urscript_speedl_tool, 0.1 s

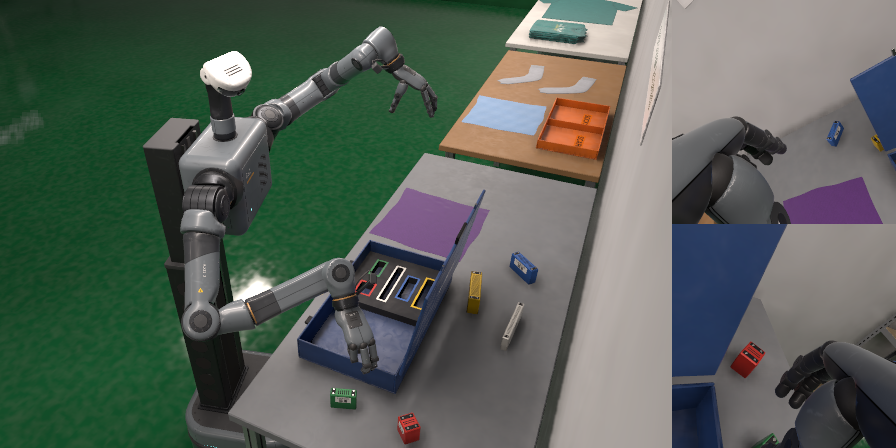R 43 1094 947, 3 100 -5, 34 -6 -94, 46, tips 17 15 123, 26 78 125, 6 78 125, -13 40 67. L 213 736 1592, 0 100 0, -98 0 20, 96, tips 17 13 122, 29 -106 123, 6 -107 125, -18 -107 121. Base. Camera 1237, -1 59 81, 100 2 0

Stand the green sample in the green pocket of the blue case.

speedl(in_tool([-0.051, 0.019, 0.021, -0.06, -0.06, 0.46]), a=5) # right
rq_move(132) # right
set_thumb([0.000, 0.000, 0.000]) # right
set_index([0.000, 0.000, 0.000]) # right
set_middle([0.000, 0.000, 0.000]) # right
set_ring([0.000, 0.000, 0.000]) # right
speedl(in_tool([0.000, 0.000, 0.000, 0.00, 0.00, 0.00]), a=5) # left
rq_move(0) # left
set_thumb([0.000, 0.000, 0.000]) # left
set_index([0.000, 0.000, 0.000]) # left
set_middle([0.000, 0.000, 0.000]) # left
set_ring([0.000, 0.000, 0.000]) # left
set_base([0.000, 0.000, 0.00])
